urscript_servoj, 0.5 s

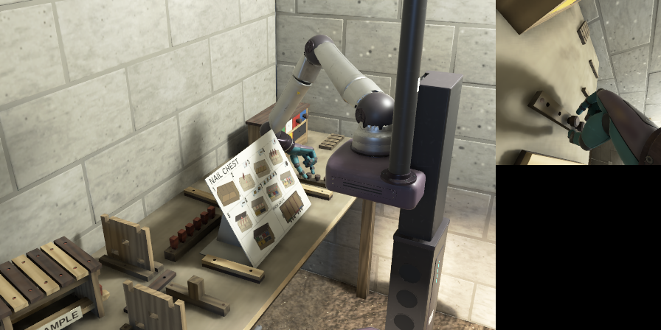R joints 36 72 22 87 108 -72 -62, 398 -259 38, -50 7 -86, -14 -99 0, 20, tips 15 22 124, 15 72 125, 6 44 74, -10 40 66, -22 39 60. Torso joints 824. Base. Camera -397 1360 930, 50 -75 -43, -84 -54 -3
servoj([0.6253, 1.2524, 0.3794, 1.5195, 1.8928, -1.2592, -1.0867])
rq_move(201)
set_thumb([0.015, 0.022, 0.124])
set_index([0.015, 0.072, 0.125])
set_middle([0.006, 0.044, 0.074])
set_ring([-0.010, 0.040, 0.066])
set_little([-0.022, 0.039, 0.060])
set_torso([0.824])
set_base([0.000, 0.000, 0.0000])

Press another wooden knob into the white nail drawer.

servoj([0.6240, 1.2608, 0.3770, 1.5138, 1.8892, -1.2550, -1.0835])
rq_move(220)
set_thumb([0.015, 0.027, 0.124])
set_index([0.015, 0.066, 0.125])
set_middle([0.006, 0.043, 0.073])
set_little([-0.021, 0.039, 0.060])
set_base([0.000, 0.000, -0.0002])
